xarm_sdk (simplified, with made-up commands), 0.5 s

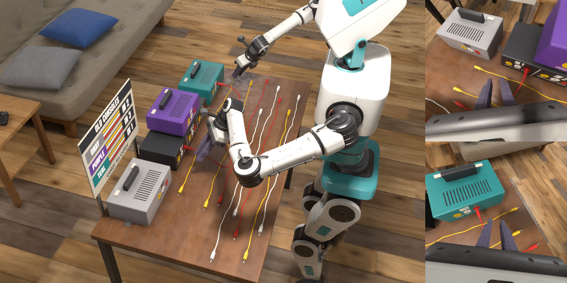R 547 -378 99, 43 -26 -86, -52 -86 0, 22. L 541 192 101, 44 25 -86, 51 -86 1, 22. Base. Camera 116 1309 1343, 23 -68 -70, -95 -31 -1
right.set_servo_cartesian([546.8, -378.1, 99.1, -179.9, -30.2, -31.2])
right.set_gripper_position(145)
left.set_servo_cartesian([541.2, 192.5, 100.7, 179.6, -30.6, 30.6])
left.set_gripper_position(147)
base.move(0.0, 0.0, 0.0)

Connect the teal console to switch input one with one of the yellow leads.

right.set_servo_cartesian([517.9, -412.4, 91.9, -179.9, -30.2, -47.5])
right.set_gripper_position(149)
left.set_servo_cartesian([504.2, 261.7, 92.8, 179.7, -30.3, 52.1])
base.move(-0.2, 0.0, 0.0)
